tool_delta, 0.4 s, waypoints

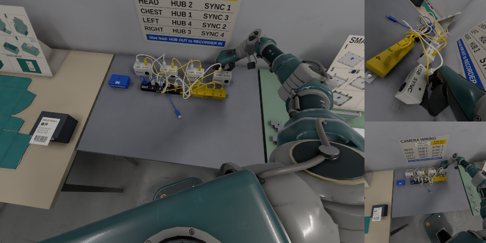R 200 647 572, 0 100 8, -99 -1 13, 1, tips 17 35 106, 18 57 108, 7 44 65, -10 40 58, -21 40 53. Base. Head -18 65. Camera 673, 0 91 41, 100 0 0

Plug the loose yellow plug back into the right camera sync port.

R498499485500500500499t502513493i503486492m500500498r500501498l500501498 B500500500
